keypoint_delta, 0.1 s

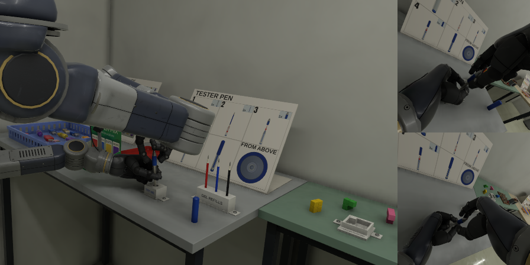R -103 277 894, 7 100 4, 94 -8 33, 24, tips 15 27 124, 24 66 125, 6 66 126, -10 40 66, -21 39 60. L -89 330 889, 79 26 -55, -57 0 -82, 0, tips 17 -42 121, 18 -49 123, 6 -45 63, -10 -43 56, -22 -42 51. Base. Camera 1248, 2 22 98, 100 -8 0

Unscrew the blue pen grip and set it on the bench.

R496500506514500505496501477t500506499i500498499m500497499r500500499l500501500 L491501509503499503503499503t503472485i506530481m500500500r500500500l501500500 B500500500
